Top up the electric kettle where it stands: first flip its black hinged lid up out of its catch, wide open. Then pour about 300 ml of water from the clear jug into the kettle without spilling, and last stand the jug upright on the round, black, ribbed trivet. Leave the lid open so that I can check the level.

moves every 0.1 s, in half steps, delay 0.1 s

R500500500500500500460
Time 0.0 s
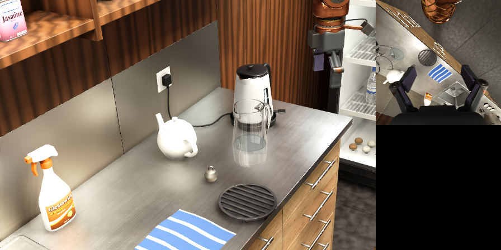C530 R572640535500600500515500401096e629583541

R499502506501498498460
R498504514501494498460
R494510532504488497460
R490514553508480497466
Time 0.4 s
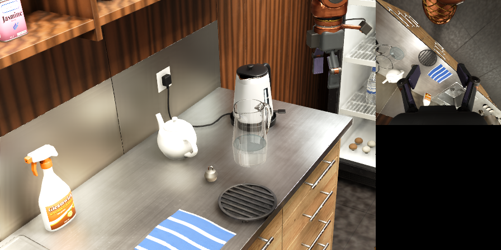C530 R571641538501600501520501402073e627583542

R486518573510472494500
R483520587512466494500
R482522595512464493500
R483522596514464493500
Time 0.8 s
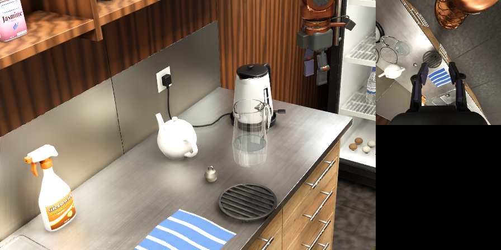C530 R568645553504600508539506408048e624585547

R481524597514464493500
R482524598514464493500
R480524599514462493500
R479524596513462495500
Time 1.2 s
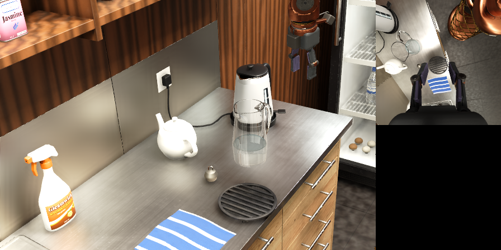C530 R564649573506598518561510422048e618587554

R481524597515464496500
R481522597515464496500
R479520596516462494500
R480520599514462493500
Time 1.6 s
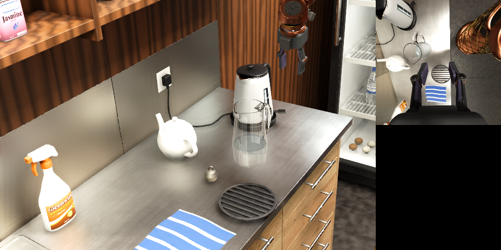C530 R560655593505596527580513442048e614591561

R481520597513462495500
R480522599515462496500
R481522597515462496500
R478520598515464496500
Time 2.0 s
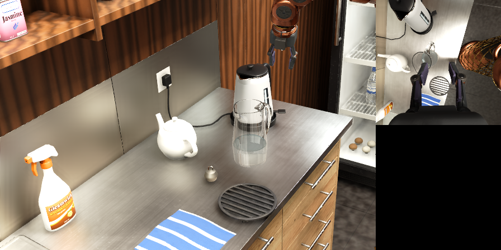C530 R556660614501593537594512467048e611595570

R479522596515464496500
R478522598515462496500
R481520597513462495500
R479520596515462496500
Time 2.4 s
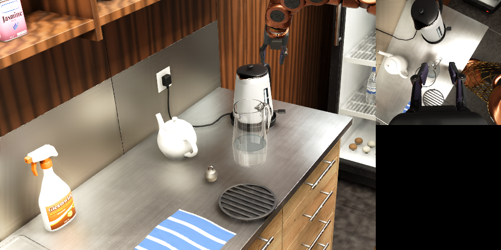C530 R552665634495590544599509494048e608601579

R480524599515464496500
R477528604512466497500
R476534606510474498500
R475538605509480500500
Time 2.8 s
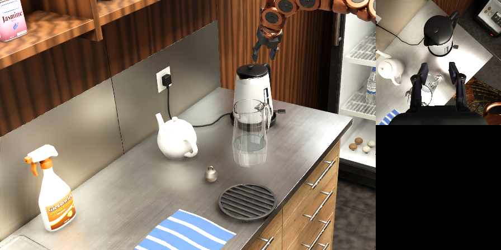C530 R547670655488587548598504518048e606608591

R479540596508488502500
R482538584
R487528565
R489520541
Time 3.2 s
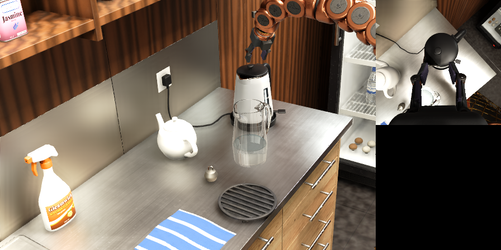C530 R543679674485586549597503526048e596620603

R494508522
R496502509
hold
R500498500
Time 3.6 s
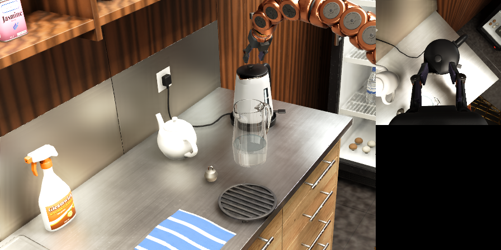C530 R542681677484585550597503526048e595622604

hold
R500502500500500500494
R497510505
R497520512500500500490
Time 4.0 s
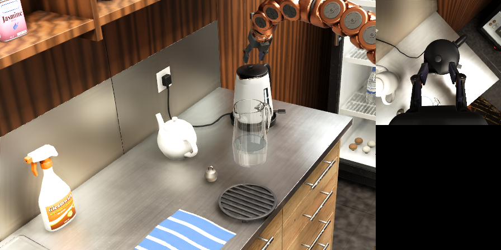C530 R542681678484585550597503526044e594623604

R495536520
R493544523
R492538523
R495526515
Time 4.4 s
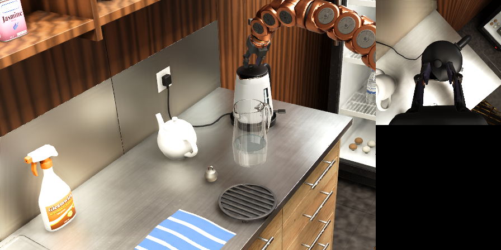C530 R541689682484585550597503525038e591628607

R497510507
hold
hold
R500500500500500500462
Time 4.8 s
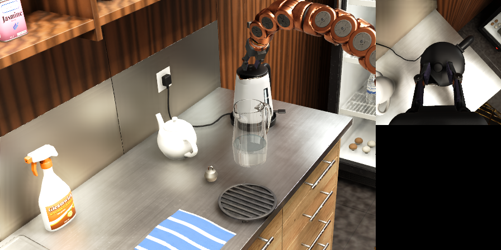C530 R540691683484585550597503526038e591630608

hold
hold
hold
hold
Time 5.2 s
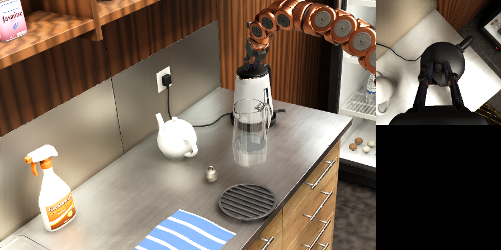C530 R540691683484585550597503526023e591630608

hold
hold
hold
hold
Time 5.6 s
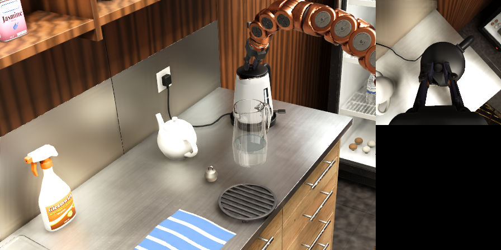C530 R540691683484585550597503526022e591630608

hold
R502496501498500504500
R503492504495500506500
R505488504490500513500
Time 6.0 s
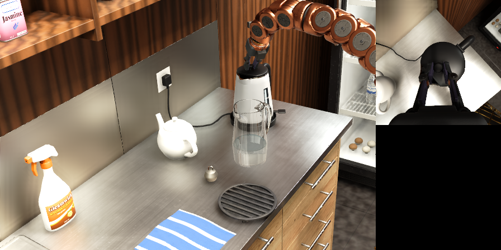C530 R540690683483585549597505526022e591630608

R507482508485502517500
R510480511481502522500
R511478514477502525500
R512476517476504528500
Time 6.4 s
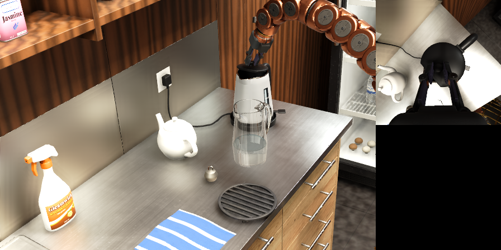C530 R542686685469588536594524523022e596630614

R514478518476504526500
R516480518476504526500
R517480521476504528500
R517484521475504526500
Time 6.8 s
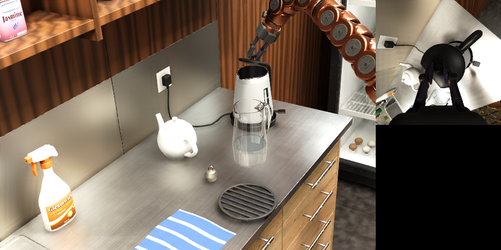C530 R545682688454586522589544515022e599633620

R516484523475504526500
R518488524475504526500
R519490525474506527500
R518492526472506527500
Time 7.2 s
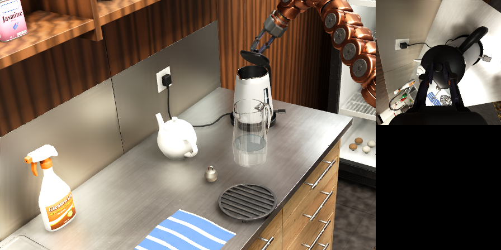C530 R548678693437577507578563500022e610640636

R518494526473506525500
R518498526473506525500
R519500525473508525500
R518502524475508521500
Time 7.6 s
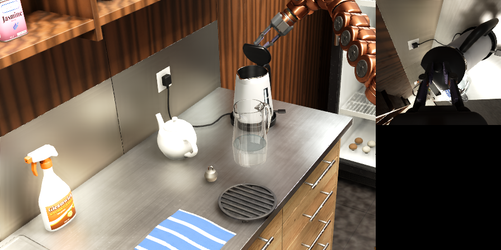C530 R552677698426567496566573485022e618646646

R516504518478506518500
R511504514483504512500
R506502510490502506500
R503502504496502503500
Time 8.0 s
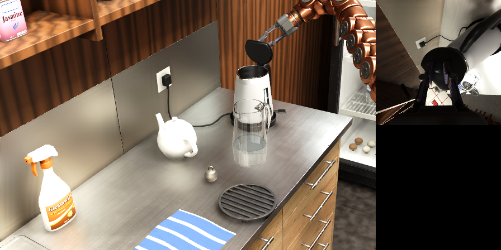C530 R554677701418556490556578472022e627653654

hold
hold
hold
R502502501500500500526
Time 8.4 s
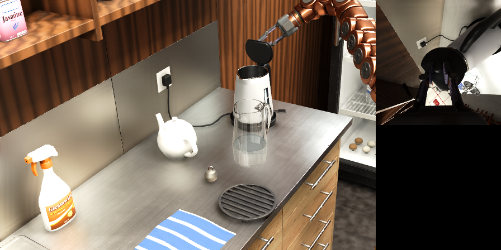C530 R554678702417555490556578471022e627653654

hold
hold
R498500499
hold
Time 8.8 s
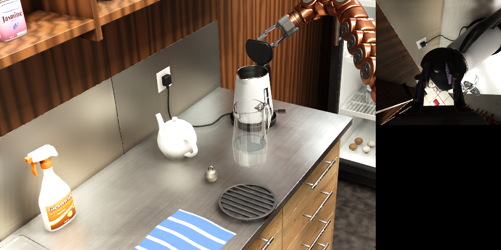C530 R555678702417555490556578471039e628653654

hold
R504496500
R513490502e514484502
R530484497500502496500e522462491
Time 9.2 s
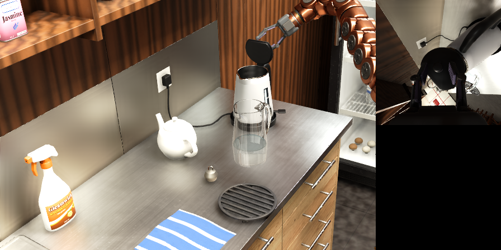C530 R556677702417556490556578471048e629652655

R554480488502502492500e533440472
R562478472504502486500e528428454
R565492460507502481500e522430440
R561498451508502479500e515444432
